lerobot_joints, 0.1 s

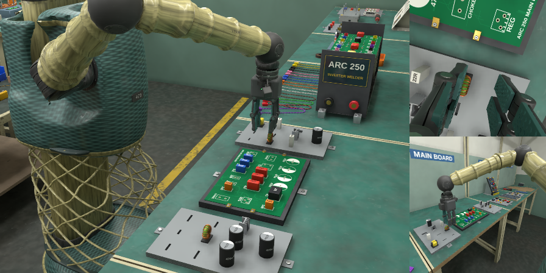R joints 126 24 59 108 -62 -68 -28, 664 12 67, 0 0 -100, -99 -13 0, 37. Torso joints 453. Base. Camera 1155 -1192 639, -45 78 -43, 87 50 0
{"j1.pos": 125.8, "j2.pos": 23.6, "j3.pos": 59.2, "j4.pos": 108.1, "j5.pos": -61.8, "j6.pos": -68.5, "j7.pos": -27.5, "grip.pos": 33, "t1.pos": 453.4, "forward.pos": 0.0, "left.pos": 0.0, "turn_left.pos": 0.0}

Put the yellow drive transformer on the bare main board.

{"j1.pos": 125.9, "j2.pos": 18.9, "j3.pos": 61.1, "j4.pos": 108.7, "j5.pos": -60.6, "j6.pos": -66.9, "j7.pos": -22.7, "grip.pos": 33, "t1.pos": 454.2, "forward.pos": 0.0, "left.pos": 0.0, "turn_left.pos": 0.0}
